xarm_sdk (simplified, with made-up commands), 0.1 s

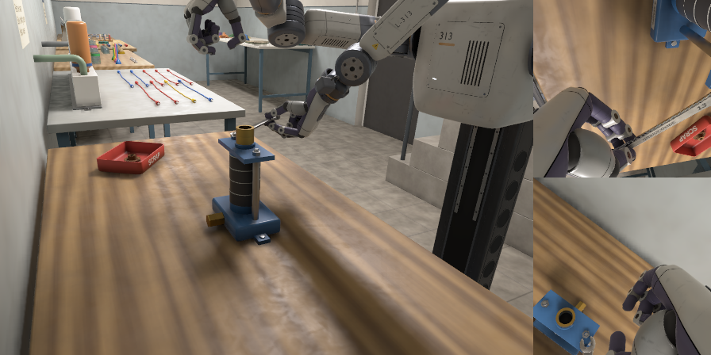R 683 -117 1071, -21 20 -96, 98 4 -21, 14, tips 17 26 107, 17 67 108, 6 43 74, -10 41 66, -22 39 59. L 541 -166 923, 46 -88 -15, 13 -10 99, 0, tips 15 -39 124, 24 -51 125, 6 -52 124, -10 -43 56, -22 -42 50. Base. Camera 1021 541 1136, -51 -77 -38, -84 55 3
right.set_servo_cartesian([682.9, -117.4, 1070.6, -167.5, -11.8, 89.6])
right.set_gripper_position(128)
right.move_thumb(17.3, 26.0, 106.7)
right.move_index(17.4, 67.5, 107.8)
right.move_middle(6.5, 43.5, 74.0)
right.move_ring(-10.2, 40.5, 66.2)
right.move_little(-21.5, 39.5, 59.3)
left.set_servo_cartesian([541.4, -165.8, 923.2, 98.4, 4.1, 28.2])
left.set_gripper_position(0)
left.move_thumb(14.6, -38.5, 123.7)
left.move_index(23.5, -51.0, 125.4)
left.move_middle(6.2, -51.6, 124.4)
left.move_ring(-10.3, -43.2, 55.8)
left.move_little(-22.1, -42.1, 50.5)
base.move(0.0, 0.0, 0.0)

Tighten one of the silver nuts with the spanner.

right.set_servo_cartesian([683.1, -116.8, 1070.6, -167.5, -11.8, 89.6])
right.move_thumb(17.0, 25.7, 106.6)
right.move_index(17.3, 67.9, 107.8)
right.move_middle(6.5, 43.5, 74.1)
right.move_ring(-10.2, 40.3, 65.9)
right.move_little(-20.7, 39.3, 59.4)
left.set_servo_cartesian([544.9, -163.2, 923.2, 98.5, 4.4, 28.6])
left.move_thumb(20.3, -71.7, 106.7)
left.move_index(18.4, -32.1, 115.5)
left.move_middle(4.6, -35.6, 113.9)
left.move_ring(-10.7, -42.7, 55.6)
left.move_little(-21.7, -42.1, 50.4)
